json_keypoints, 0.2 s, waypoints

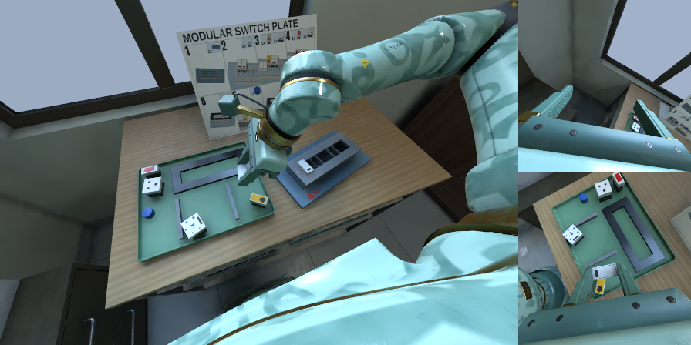R 413 -76 872, 17 45 -88, 95 -31 2, 43. L 386 428 1150, 81 17 -56, 27 -96 9, 110. Base. Head -23 57. Camera 210 -27 1189, 50 -21 -84, -39 -92 0
{"right": {"points": [393.2, -129.4, 977.6, 383.3, -66.1, 871.4, 443.0, -85.4, 872.9]}, "left": {"points": [288.7, 407.0, 1216.9, 403.6, 365.6, 1155.9, 368.4, 490.1, 1143.6]}, "base": [0.0, 0.0, 0.000], "head": [-0.398, 1.001]}

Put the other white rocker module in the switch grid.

{"right": {"points": [405.4, -185.0, 978.4, 387.5, -126.5, 871.9, 440.1, -133.7, 872.3]}, "left": {"points": [288.7, 406.7, 1216.9, 403.6, 365.5, 1156.0, 368.3, 490.0, 1143.8]}, "head": [-0.396, 1.000]}
